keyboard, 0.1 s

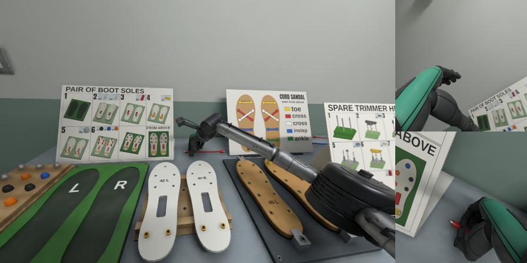R -21 331 504, -24 97 -3, -13 0 99, 0, tips 18 38 105, 19 53 107, 6 44 72, -10 40 64, -21 39 58. L -278 -127 202, -11 66 75, 9 76 -65, 96, tips 15 12 123, 21 -106 124, 4 -106 125, -13 -107 122, -28 -104 102. Base. Head -8 6. Camera 326, 2 40 92, 100 -4 0

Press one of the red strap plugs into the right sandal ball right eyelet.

R> r2 w1 thumb -1 -4 3 index -1 4 4 middle 0 0 -2 ring 0 0 -2 little 0 1 -2
